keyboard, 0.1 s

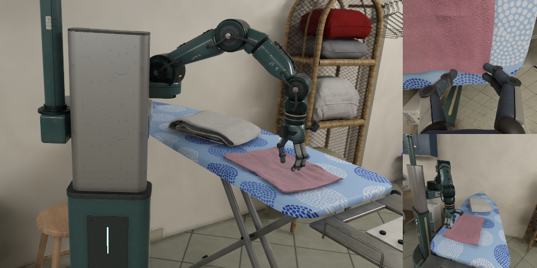R 281 407 1116, 2 100 6, 49 4 -87, 42, tips 0 -29 122, 10 28 123, -10 28 123. Camera 1385, 2 29 96, 100 -6 0

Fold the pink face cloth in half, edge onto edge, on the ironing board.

> a1 f10 s5 j1
